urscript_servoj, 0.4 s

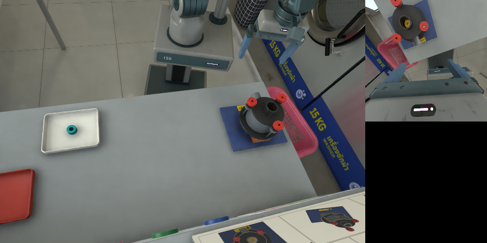R joints -22 1 10 108 0 71 32, 390 207 1045, 0 0 -100, 0 -100 0, 110. Torso joints 416. Camera 844 -38 1463, -46 7 -88, -6 99 11
servoj([-0.3894, 0.0229, 0.1738, 1.8763, -0.0043, 1.2428, 0.5645])
rq_move(0)
set_torso([0.416])

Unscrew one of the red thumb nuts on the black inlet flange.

servoj([-0.3883, 0.0366, 0.1686, 1.8702, -0.0068, 1.2359, 0.7246])
rq_move(97)
